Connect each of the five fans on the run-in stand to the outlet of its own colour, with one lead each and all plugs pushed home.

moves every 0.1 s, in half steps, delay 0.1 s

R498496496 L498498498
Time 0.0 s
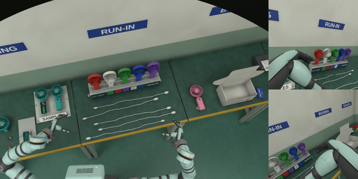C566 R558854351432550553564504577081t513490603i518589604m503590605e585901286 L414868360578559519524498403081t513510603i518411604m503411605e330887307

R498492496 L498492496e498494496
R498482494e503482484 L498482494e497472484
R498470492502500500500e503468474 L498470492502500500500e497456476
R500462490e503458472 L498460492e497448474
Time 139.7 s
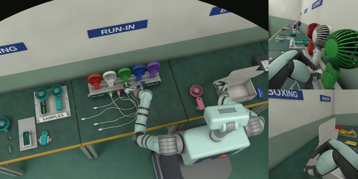C566 R654909443460562567586501551014t513521605i513558605m506537562e714912375 L499930450479556580597500526001t513470604i513449605m505462553e520916349

Lm500500502
hold
L502496502498502500500t501494498i501506498m500501502
L502494504496506502500
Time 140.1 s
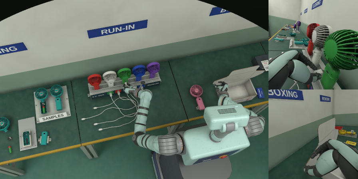C566 R654908442460562567586501551014t513521605i513558605m506537562e714912375 L498930450478556580597500526002t513470605i513448605m505462554e520916349

L500494506496506502500
L498494506i500506499
L498498504
L498502504
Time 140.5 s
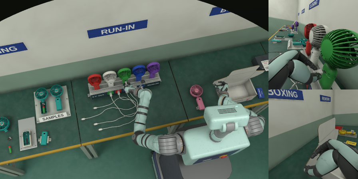C566 R654908443460562567586501551014t513521605i513558605m506537562e714912375 L498929452481558579597502523002t513470604i513448605m505463555e519915350

L498504504
L498502502
L498500502i501507498
L500500504t500495499i501506498
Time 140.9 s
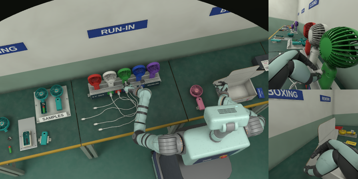C566 R654908443460562567586501551014t513521605i513558605m506537562e714912375 L498930453481558579597501523001t513470604i513448606m505463555e520915351

L500498504t500494499i501507498
L500496504t501493498i501508498m500499499
L500496504t502491497i502509497
L500496504t503490497i502510497m500499498
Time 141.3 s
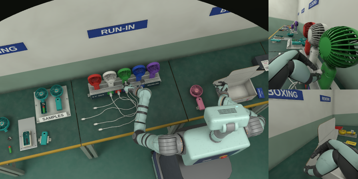C566 R654908442460562567586501551014t513521605i513558605m506537562e714912375 L498930454481558579597501523002t512470604i513449606m505463555e520915352

Lt502490496i502512496
Lt503488496i502513496
Lm500500499
hold
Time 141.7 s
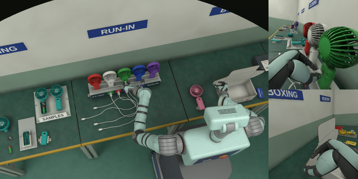C566 R654908442460562567586501551014t513521605i513558605m506537562e714912375 L498930454481558579597501523001t512469604i513449606m505462553e520915352

Lt503485494i502517493
L498498504500498498500t503484494i503518493
L498498506500496498500
L500498506
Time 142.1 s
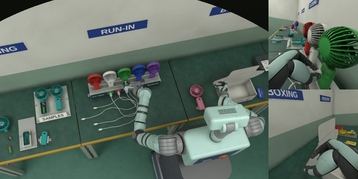C566 R654908442460562567586501551014t513521605i513558605m506537562e714912375 L498930454480558579597501523001t512469604i513449605m505462553e520915352

hold
L500500506
Lt506484494
hold
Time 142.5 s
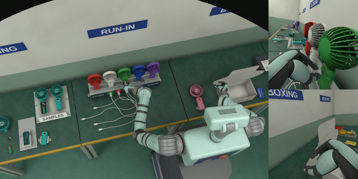C566 R654908442460562567586501551014t513521605i513558605m506537562e714912375 L497930454479558579597501525000t511468604i516449606m505462553e520915353

hold
L502500508512494494500t508479490i502523489
L504502510524488491500t508477489i502524488
L504502512526486491500i503525488
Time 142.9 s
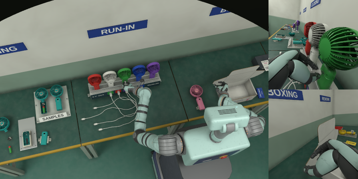C566 R654908442460562567586501551014t513521605i513558605m506537562e714912375 L497930454479555581596498527000t511468604i515449606m505462553e521915353

L502502512526486493500i505524489
L501504514526486495500
L499504516524488495500
L499500516516490495500
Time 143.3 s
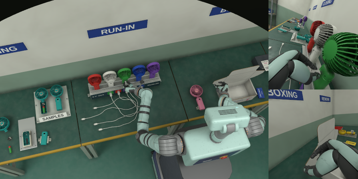C566 R655908442460562568586501551014t513521605i513558605m506537562e714912375 L498930455473540587593486535000t512467603i513449605m505462553e526917353

L499500516506494496500
L497500516t503478490i505525488
hold
hold
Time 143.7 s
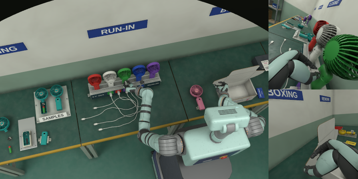C566 R654908442460562568586501551014t513521605i513558605m506537562e714912375 L498931456469535589590481539000t512467603i513448605m505462553e528918355

hold
hold
L500498510
hold
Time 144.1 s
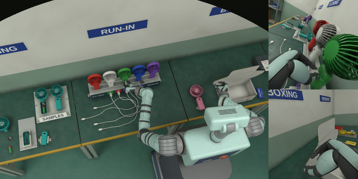C566 R654908442460562568586501551014t513521605i513558605m506537562e714912375 L498931456469535589590481539000t509467603i513448605m505462553e528917355

L498498510500504500500
L498498510498508502500
L498498508498510502500
L498498508498510502500
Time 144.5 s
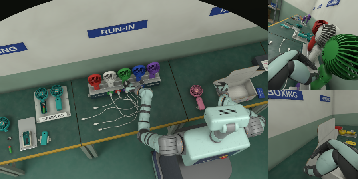C566 R654908442460562568586501551014t513521605i513558605m506537562e714912375 L498930456471535589591482537000t509467603i513448605m505462553e527917354

L498498508498508502500
hold
hold
L500498506t505486495i503517494
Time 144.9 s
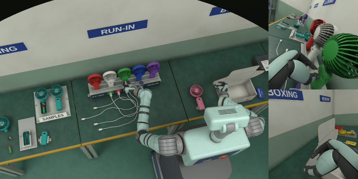C566 R654908442460562568586501551014t513521605i513558605m506537562e714912375 L498930456475536590593483533000t509467603i513448605m505462553e526917353

L500498504t501497499i501504499
L500498500t500501500i500499500
L500498498t500501500i500499500
L500498498t500502500i499499500
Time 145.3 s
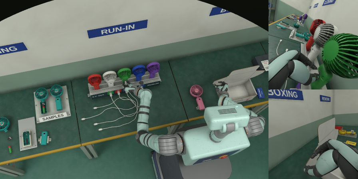C566 R654908442460562567586501551014t513521605i513558605m506537562e714912375 L498931456475536590593483532002t508468603i513446606m505462553e525918352

L500496494502500502500t500502500i499498500
L501498486506502512500t502507500i500495499m500500502
L503502478511504522500t503508501i500496500m500503504
L503504470513504527500t503506501i500499500m500500504
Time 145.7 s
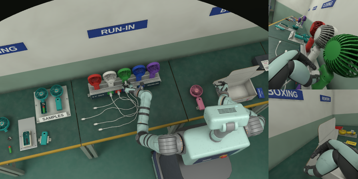C566 R654908443460562567586501551014t513521605i513558605m506537562e714912375 L498931455474532591594488531008t509473603i513443605m505462554e525918350

L505506468513504527500m500500505
L505502480509504516500t502502501m500500503
Lt501501500m500500502
L500498498m500500502
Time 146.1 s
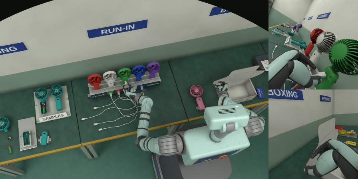C566 R654908442460562567586501551014t513521605i513558605m506537562e714912375 L498932450473521594596500528012t512478605i513443606m506464559e525920343

hold
Lt500497500i500504500m500500503
L498500498t500496500i500506500
L496504498i501506500
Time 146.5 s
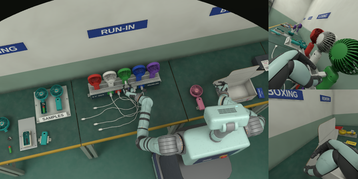C566 R654908443460562567586501551014t513521605i513558605m506537562e714912375 L498932450473521594596500528010t512477604i513444606m506464561e525920343

L498504500t501496500i501506500
L498502502t501496500i501505500
L498500502t500496500
L500498502t500496500
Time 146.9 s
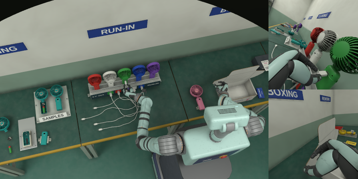C566 R654908443460562567586501551014t513521605i513558605m506537562e714912375 L498933450473521594596500528003t513473604i513451606m506464562e525920344

Lt500498500i500504499
Lt501495498i501507497m500500498
Lt501496499i501505498m500500497
Lt500498499i500504499
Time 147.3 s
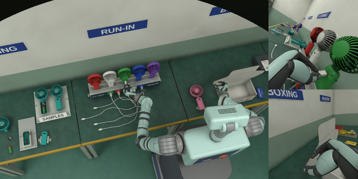C566 R654908443460562567586501551014t513521605i513558605m506537562e714912375 L498933451473521594596500528000t513468604i514456604m506463561e525920344

Li500502500m500500497
hold
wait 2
L500496500
L498496502
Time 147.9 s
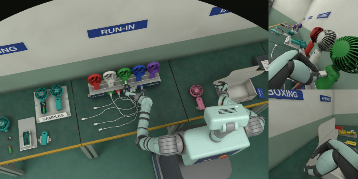C566 R654908443460562567586501551014t513521605i513558605m506537562e714912375 L498933451473521594596500528000t513468603i514457605m506463558e525920344

L498496504
Lt501498500i501502499
L500494504i500503499m500500499
L500492504t502497499i501504499
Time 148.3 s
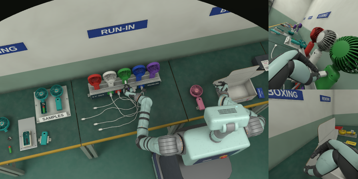C566 R654908442460562567586501551014t513521605i513558605m506537562e714912375 L498933451473521594596500528000t512468603i514457605m506463558e525920345

L500492504t502496499m500499498
L498492504t502497499
L498490504t502498500
Lt503499500i500502499
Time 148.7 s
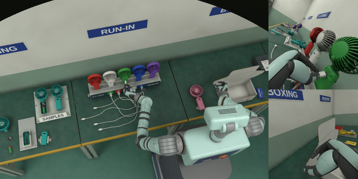C566 R654908442460562567586501551014t513521605i513558605m506537562e714912375 L498933451473521594596500528000t511467603i515457605m506463556e525920345

L498492504t503500500
L498490504t503500500i499500499m500501501
Lm500501502
L500496502t501500501i499495501m500500505
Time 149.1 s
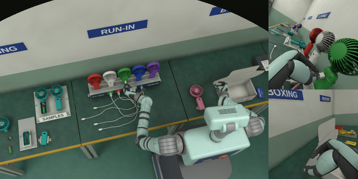C566 R654908442460562567586501551014t513521605i513558605m506537562e714912375 L497931452473521594596500528000t511468603i514458604m506463556e525920345

Lm500500503
hold
L500496496m500500502
hold
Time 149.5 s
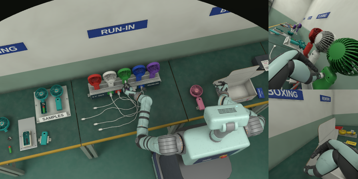C566 R654908443460562567586501551014t513521605i513558605m506537562e714912375 L497931452473521594596500528000t512468604i514453605m506463559e525920345

hold
Lt500506500i499494500m500500502
Lt500508500i499492500
hold
